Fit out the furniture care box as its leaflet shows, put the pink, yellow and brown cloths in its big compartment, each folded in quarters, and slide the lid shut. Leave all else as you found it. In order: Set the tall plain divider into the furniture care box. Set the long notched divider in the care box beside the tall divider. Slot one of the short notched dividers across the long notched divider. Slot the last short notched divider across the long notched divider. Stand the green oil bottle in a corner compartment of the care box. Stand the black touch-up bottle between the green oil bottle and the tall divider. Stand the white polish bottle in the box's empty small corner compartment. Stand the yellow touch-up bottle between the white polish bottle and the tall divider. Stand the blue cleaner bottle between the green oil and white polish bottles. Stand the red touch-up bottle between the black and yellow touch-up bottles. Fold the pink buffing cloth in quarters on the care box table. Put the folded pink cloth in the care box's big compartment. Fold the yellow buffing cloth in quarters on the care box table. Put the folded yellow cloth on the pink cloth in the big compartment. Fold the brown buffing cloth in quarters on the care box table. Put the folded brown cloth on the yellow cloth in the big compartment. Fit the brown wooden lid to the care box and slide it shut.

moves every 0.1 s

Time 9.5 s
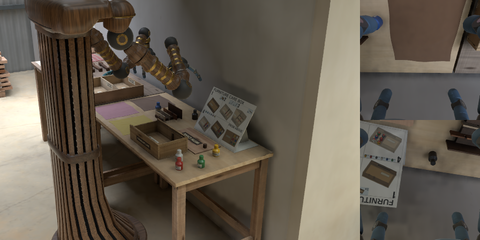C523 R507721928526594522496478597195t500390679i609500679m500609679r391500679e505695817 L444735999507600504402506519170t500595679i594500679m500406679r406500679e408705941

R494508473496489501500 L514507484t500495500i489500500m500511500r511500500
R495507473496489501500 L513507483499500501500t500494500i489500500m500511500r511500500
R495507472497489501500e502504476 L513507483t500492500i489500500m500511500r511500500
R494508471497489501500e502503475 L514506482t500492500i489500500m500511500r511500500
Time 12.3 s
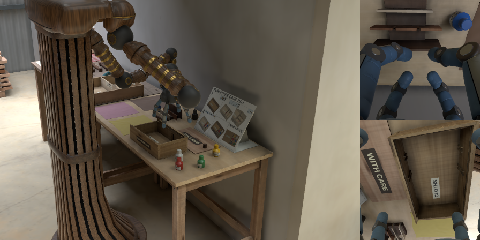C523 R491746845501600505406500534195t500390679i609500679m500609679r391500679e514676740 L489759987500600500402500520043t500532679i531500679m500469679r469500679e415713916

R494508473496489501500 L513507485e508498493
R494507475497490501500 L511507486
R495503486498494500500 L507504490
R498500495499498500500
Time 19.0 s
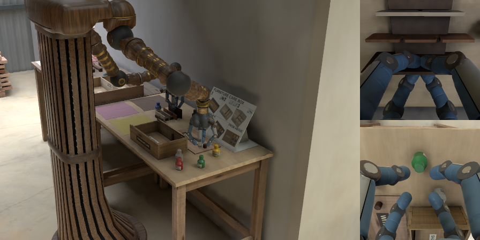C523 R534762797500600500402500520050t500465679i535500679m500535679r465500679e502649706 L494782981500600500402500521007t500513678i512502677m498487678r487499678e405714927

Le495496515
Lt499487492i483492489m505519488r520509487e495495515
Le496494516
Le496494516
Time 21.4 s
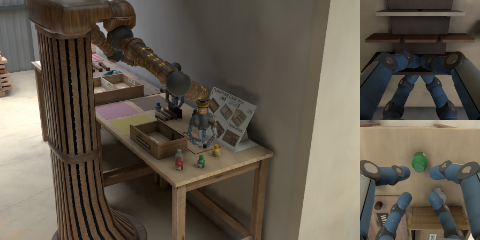C523 R534762797500600500402500520050t500465679i535500679m500535679r465500679e502649706 L494782981500600501402500521006t500513678i512501677m499487678r487499678e393686971

L498490501t498486492e503488508
L498486500t498486491
L498485500t498486491
L499480500t498486491
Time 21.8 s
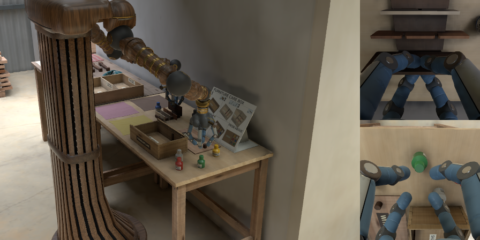C523 R534762797500600500402500520050t500465679i535500679m500535679r465500679e502649706 L494776981500600500402500521006t500513678i512501677m499487678r487499678e392682974

L499474501t498486491
L499469500t498486491
L499468500t498486491e501487509
L497472492500503500500t498486491
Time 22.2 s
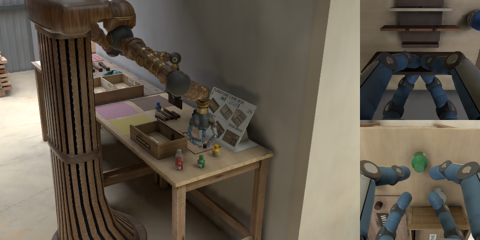C523 R534762797500600500402500520050t500465679i535500679m500535679r465500679e502649706 L494763981500600500402500521006t500513678i512501677m499487678r487499678e390678977

L494479478500508500500t498486491m509519488
L492484467499511501500t498486491
L491485464500512501500t498486491
L491486463500513500500t498486491
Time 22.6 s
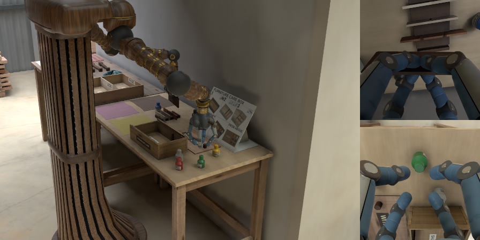C523 R534762797500600500402500520050t500465679i535500679m500535679r465500679e502649706 L491756967500600501407500537006t500513678i512501677m499487678r487499678e388677979

L492486464499513500500t498486491e502496502
L492488463499514500500t498486491e505495501
L491494459499515501500t498486491e507498499
L491499456499516501500t498486491
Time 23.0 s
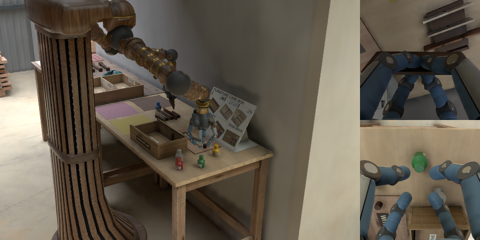C523 R534762797500600500402500520050t500465679i535500679m500535679r465500679e502649706 L488753950500600500417500556006t500513677i512501677m499487678r487499678e388676979

L491500455500516500500t498486491
L492499455500516500500t498486491
L491499455499517500500t498486491
L491499455499517500500t498486491
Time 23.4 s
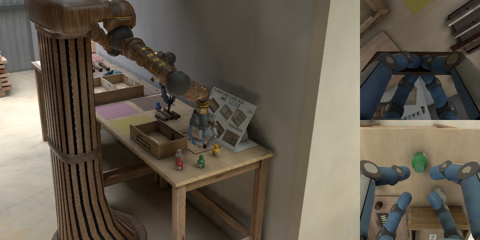C523 R534762797500600500402500520050t500465679i535500679m500535679r465500679e502649706 L486753930500600500434500575006t500513677i512501677m499487678r487499678e392678977

L491500455499516500500t498486491m510519488e518499494
L491500455500516500500t498486491e520499493
L491499456500516500500t498486491e521501491
L491499455499516501500t498486491e522501489
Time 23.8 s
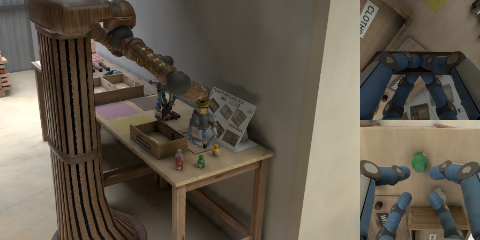C523 R534762797500600500402500520050t500465679i535500679m500535679r465500679e502649706 L483753910500600501454499589007t500513677i512501677m499487678r487499678e400678974

L491499455499517500500t498486491
L492499456499517500500t498486491
L491500456499516500500t498486491
L491500455500516500500t498486491i483488489e531494486
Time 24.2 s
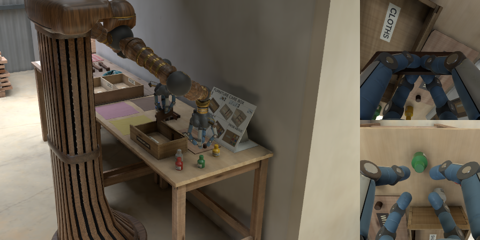C523 R534762797500600500402500520050t500465679i535500679m500535679r465500679e502649706 L480753890500600500478500598007t500513677i512501677m499487678r487499678e410679969

L491499455500516500500t498486491e534491485
L492498456499516500500t498486491e531495481
L491499455499516500500t498486491
L491501460499515500500t497486491
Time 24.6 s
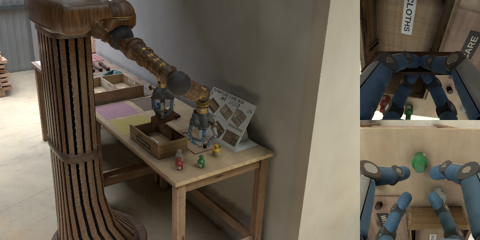C523 R534762797500600500402500520050t500465679i535500679m500535679r465500679e502649706 L477753870500600500503500600006t500513677i512501677m499487678r487499678e424676961

L492504467499512500500t497486491
L493506473499510500500t497486491
L493507475500509499500t497486491m511519488
L495505481500507499500t497486491
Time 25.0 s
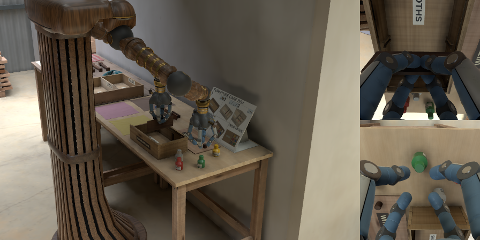C523 R534762797500600500402500520050t500465679i535500679m500535679r465500679e502649706 L475756858500600500518500598007t500513677i512501677m499487678r487499678e431678953

Lt497486491
L499500499t497486491
Lt497486491
L498499501t497486491
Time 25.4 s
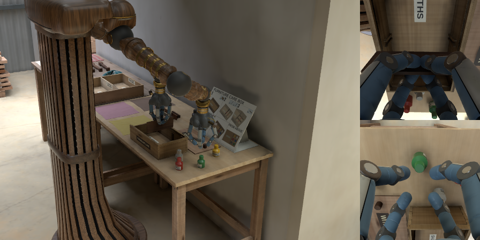C523 R534762797500600500402500520050t500465679i535500679m500535679r465500679e502649706 L475756857500600500519500598007t500513677i512501677m499487678r487499678e432678951

Lt497486491
Lt497486491
L499502501t497486491
L499504501t497486491
L498505501t497486491
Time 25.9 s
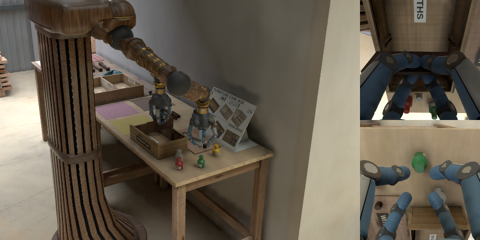C523 R534762797500600500402500520050t500465679i535500679m500535679r465500679e502649706 L475757857500600500519500598007t500513677i512501677m499487678r487499678e432679951

L498505501t497486491
L498505501t497486491
L498505500t497486491
L498505500t497485491
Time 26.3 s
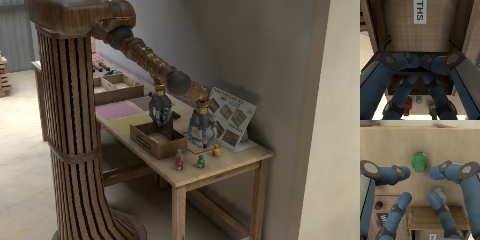C523 R534762797500600500402500520050t500465679i535500679m500535679r465500679e502649706 L475760857500600500519500598007t500513677i512501677m499487678r487499678e431680951

L498505500t497485491
L499505500t497486491
L499505500t497485491
L498505500t497485491
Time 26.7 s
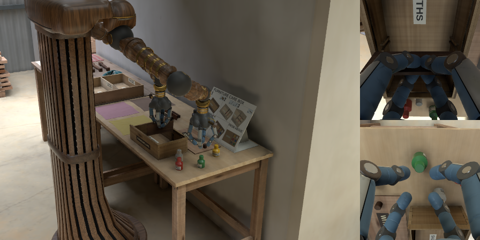C523 R534762797500600500402500520050t500465679i535500679m500535679r465500679e502649706 L475762857500600500519500598006t500513678i512501677m499487678r487499678e431680951

L497505500t497485491m512519488
L497506500t497485491
L498498500t497485490
L498496499t497485491i484487490
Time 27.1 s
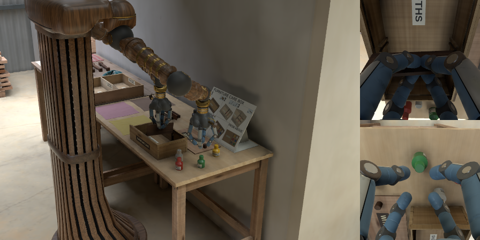C523 R534762797500600500402500520050t500465679i535500679m500535679r465500679e502649706 L475763857500600500519500598006t500513678i512502677m499487678r487499678e430681951

Lt497485491
Lt497485491
Lt497485491
Lt497485491i483488489
L498499500t497485491
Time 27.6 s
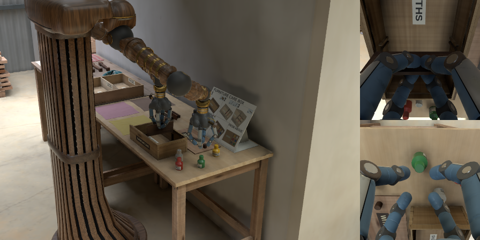C523 R534762797500600500402500520050t500465679i535500679m500535679r465500679e502649706 L475763857500600500519500598006t500513678i512501677m499487678r487499678e431681951

L497499500t497485491
L496499500501500499500t497485491
L496499500501500498500t497485491
L497500499t497485491
